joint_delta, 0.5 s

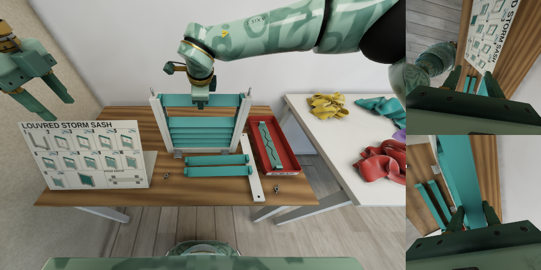R joints 123 7 -111 88 -114 81 -32, 567 7 1031, 43 0 -90, 90 -1 43, 42. L joints 139 66 -107 112 -114 128 -90, 415 336 1122, 0 0 -100, 100 0 0, 53. Torso joints 289. Base. Head 0 50. Camera 163 0 1319, 64 0 -77, 0 -100 0

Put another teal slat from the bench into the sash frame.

R430489468499454454554490 B500500500 E501500
